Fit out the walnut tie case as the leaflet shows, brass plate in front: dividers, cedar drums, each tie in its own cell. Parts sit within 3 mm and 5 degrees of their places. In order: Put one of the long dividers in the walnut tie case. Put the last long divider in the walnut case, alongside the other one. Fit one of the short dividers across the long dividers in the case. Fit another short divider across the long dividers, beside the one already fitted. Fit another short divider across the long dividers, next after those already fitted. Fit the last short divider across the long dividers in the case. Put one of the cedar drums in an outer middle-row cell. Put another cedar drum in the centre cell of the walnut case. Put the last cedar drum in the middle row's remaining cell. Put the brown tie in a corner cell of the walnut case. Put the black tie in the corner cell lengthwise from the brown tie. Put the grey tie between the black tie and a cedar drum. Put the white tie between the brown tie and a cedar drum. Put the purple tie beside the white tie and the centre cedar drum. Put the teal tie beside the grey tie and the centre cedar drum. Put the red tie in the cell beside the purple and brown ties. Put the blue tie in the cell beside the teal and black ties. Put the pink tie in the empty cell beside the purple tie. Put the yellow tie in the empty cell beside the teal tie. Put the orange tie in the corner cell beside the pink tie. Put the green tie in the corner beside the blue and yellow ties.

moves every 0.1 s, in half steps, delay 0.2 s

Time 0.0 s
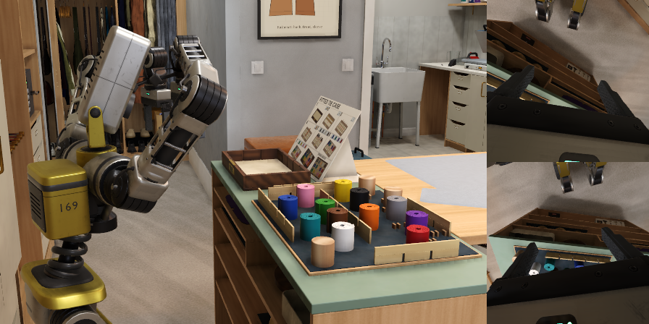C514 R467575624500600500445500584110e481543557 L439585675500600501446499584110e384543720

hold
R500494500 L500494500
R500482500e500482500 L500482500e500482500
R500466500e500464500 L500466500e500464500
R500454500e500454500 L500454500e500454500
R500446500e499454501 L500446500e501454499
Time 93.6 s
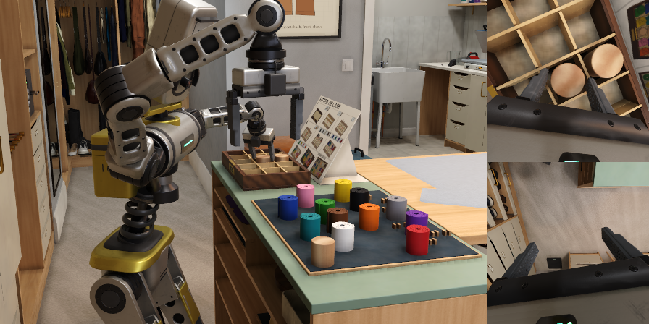C514 R512555508500600500591500542110e448534512 L522632796518590540591500458065e444591751

L513466410495506503500e504500501
L516482391495508503500e503508500
L516494386493508505500
L517500384492508503500
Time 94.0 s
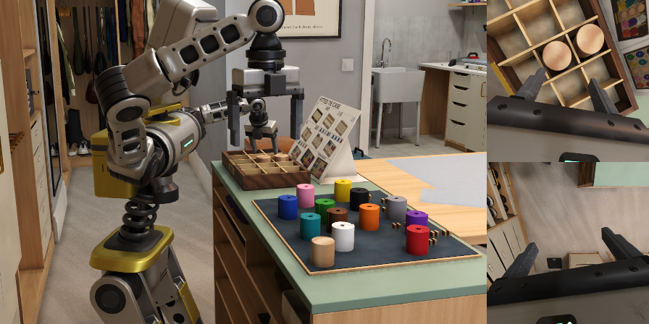C514 R512555508500600500591500542110e448534512 L524624779519591536589500455074e444591751

L517502384492508503500
L517502384493508505500e530494508
L515502383493508505500e544498507
L515502383493508505500
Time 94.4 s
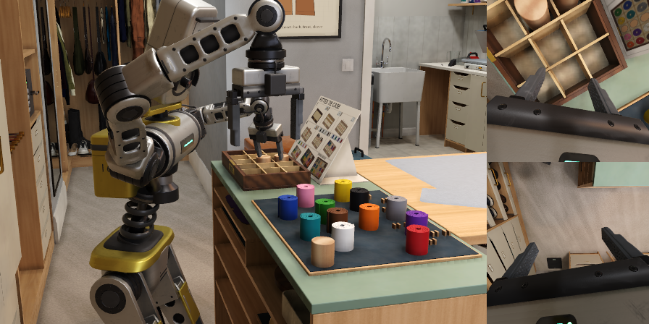C514 R512555508500600500591500542110e448534512 L527624755518593531586500449074e448589752

L517502384493508505500
L515502383492508503500
L514500384492508503500
L516500386493508505500
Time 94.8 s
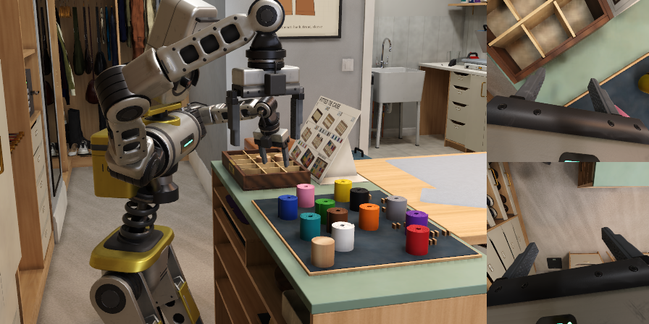C514 R512555508500600500591500542110e448534512 L531624730517595526583500444074e461586754

L517500384493508505500
L517500384493508505500
L514500384493508505500
L516500386493508505500e604466458
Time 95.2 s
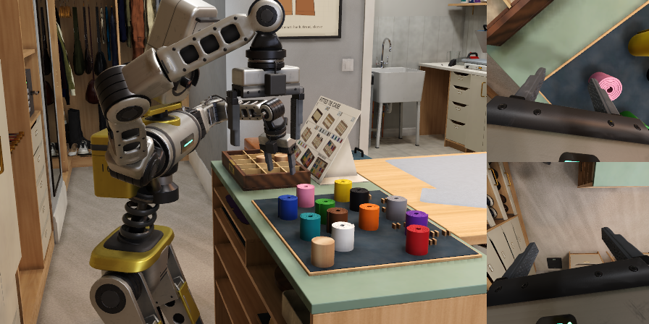C514 R512555508500600500591500542110e448534512 L534624706516596521580500440074e481579751

L516502386493508505500e602466448
L516500386493508505500e598466437
L514500384493508505500
L516500386493508505500
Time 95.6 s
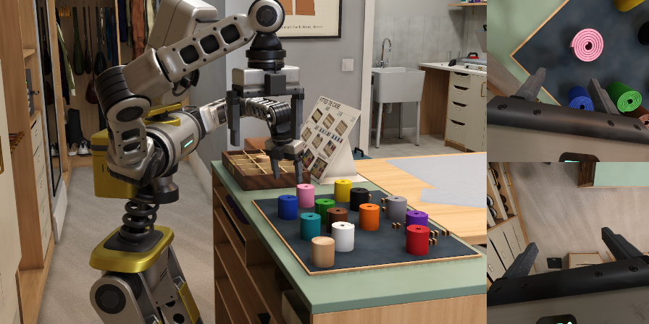C514 R512555508500600500591500542110e448534513 L537625681513598516576500435074e504572740

L516500386493508505500
L514500387495510503500
L516500386493510505500e559484408
L516500386493508505500
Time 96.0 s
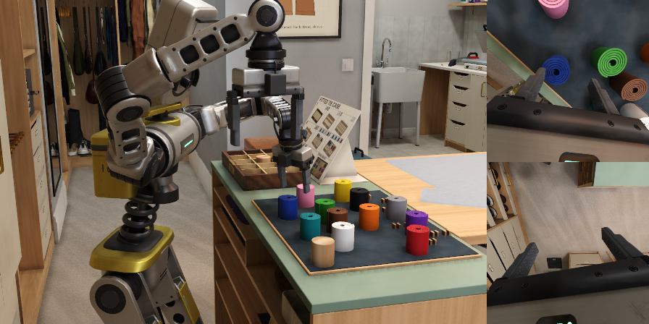C514 R512555508500600500591500542110e448534513 L540625657511599512572500431074e521568722

L516498386495508503500
L516500386495508503500
L514500387495508506500
L514500387495508506500
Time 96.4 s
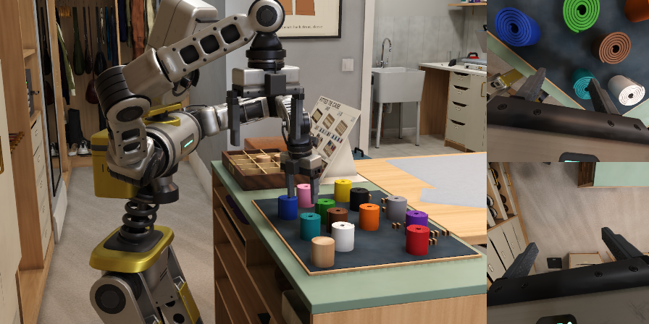C514 R512555508500600500591500542110e448534513 L543625632508599508568500426074e531567700

L517500387493508505500
L517500387495508503500
L517498387495508503500
L517500387495508503500
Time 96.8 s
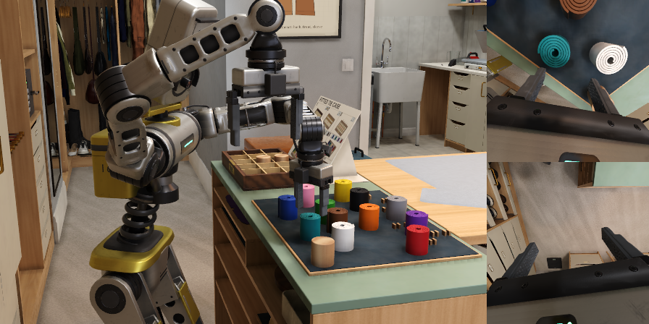C514 R512555508500600500591500542110e448534513 L546625608504600504563501423074e535568677

L516502391495508503500
L513504413495508503500
L510506440
L508504473497502500500
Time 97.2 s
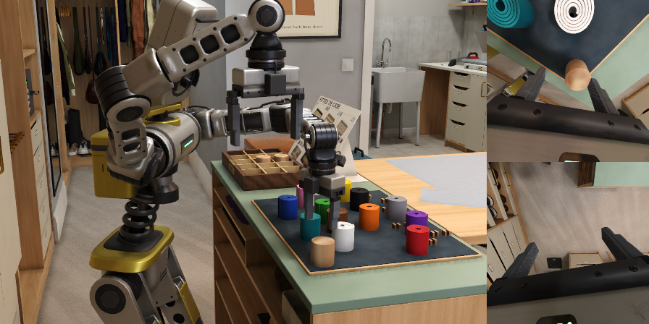C514 R512555508500600500591500542110e448534513 L549625585500600501559501419074e531571655

L505502494
hold
L501500501
L500504500
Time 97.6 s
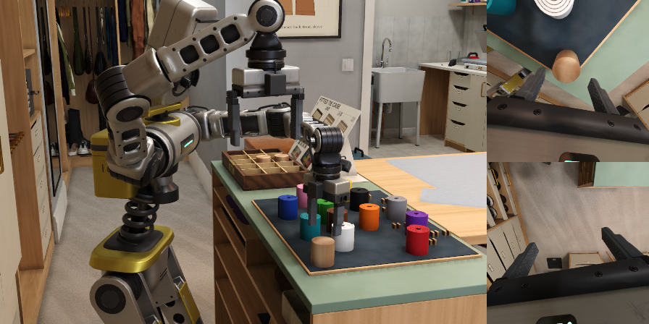C514 R512555508500600500591500542110e448534513 L550626582500600500558500419074e530572651

L499522501501500499500
L499542504
L499546504501502499500
L499540501
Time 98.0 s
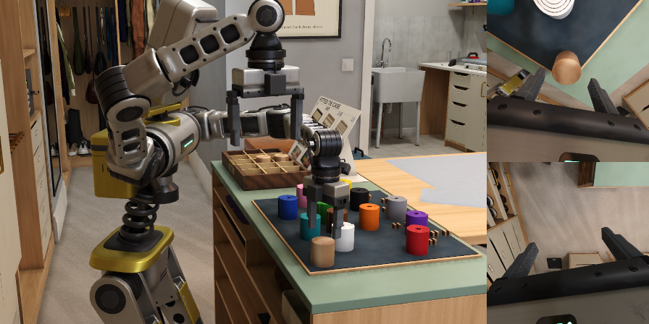C514 R512555508500600500591500542110e448534513 L549630582500600500558500419074e530574652

L500522500
hold
L500500500
L500500500500500500460
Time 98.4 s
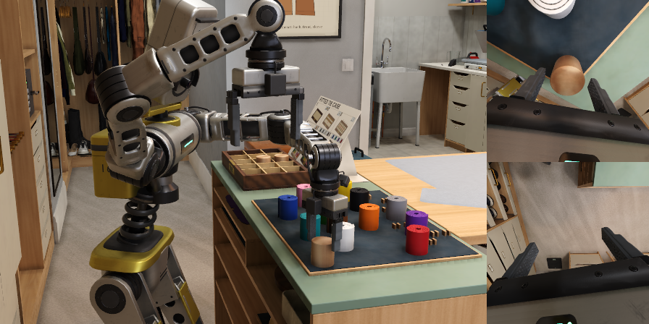C514 R512555508500600500591500542110e448534513 L549635582501600501557500418074e530577652

L500500500500500500460
L500500500500500500460
L500500500500500500490
L500500500500500500490
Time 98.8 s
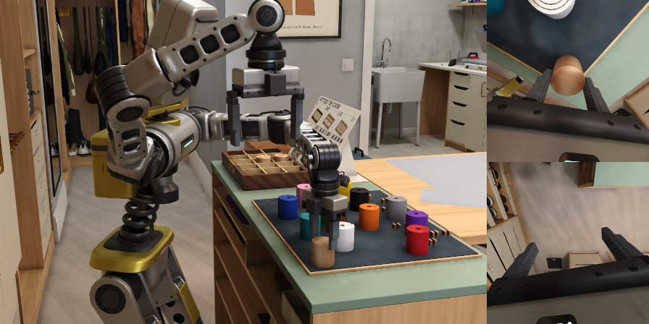C514 R512555508500600500591500542110e448534513 L549635582501600500557500418054e530577652

L500500500500500500490
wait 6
L500474500
L499444504
L496420520
L491414540
L485434572
